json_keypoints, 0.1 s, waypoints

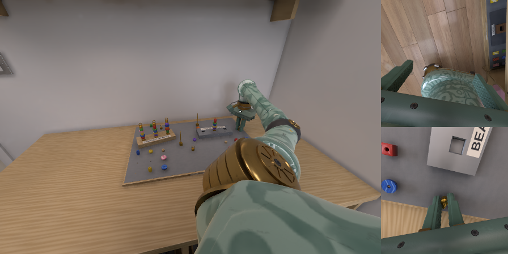R 76 -786 874, 0 0 -100, 81 -59 0, 13. L 384 147 582, 0 0 -100, 0 -100 0, 110. Base. Head -74 32. Camera 139 -85 1286, 24 -82 -52, -96 -28 0
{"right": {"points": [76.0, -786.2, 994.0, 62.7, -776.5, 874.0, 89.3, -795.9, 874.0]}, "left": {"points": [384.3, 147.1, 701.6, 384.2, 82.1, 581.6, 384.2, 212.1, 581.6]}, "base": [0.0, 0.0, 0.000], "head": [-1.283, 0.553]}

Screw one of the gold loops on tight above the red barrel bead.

{"right": {"points": [75.9, -785.8, 1004.0, 68.0, -780.2, 884.0, 84.0, -792.2, 884.0]}, "left": {"points": [384.9, 147.1, 702.3, 384.9, 82.1, 582.3, 384.9, 212.1, 582.3]}, "head": [-1.281, 0.554]}
